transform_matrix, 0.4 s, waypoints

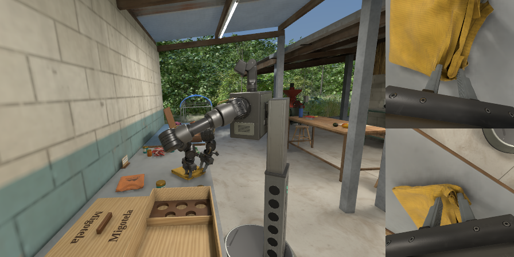R 385 99 39, 37 1 -93, -89 28 -36, 31. L 429 226 38, 30 -23 -93, -89 29 -36, 31. Base. Camera -277 1204 602, 54 -82 -19, -84 -54 -5
right matrix: -0.261 -0.890 0.373 0.385 -0.959 0.285 0.010 0.099 -0.115 -0.355 -0.928 0.039; gripper: 0.031
left matrix: -0.349 -0.888 0.298 0.429 -0.930 0.288 -0.230 0.226 0.119 -0.357 -0.926 0.038; gripper: 0.031
base: 0.000 0.000 0.000

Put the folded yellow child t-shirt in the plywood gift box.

right matrix: -0.279 -0.922 0.270 0.375 -0.954 0.298 0.028 0.102 -0.106 -0.249 -0.963 0.039; gripper: 0.057
left matrix: -0.330 -0.921 0.206 0.419 -0.938 0.295 -0.180 0.229 0.105 -0.252 -0.962 0.038; gripper: 0.057
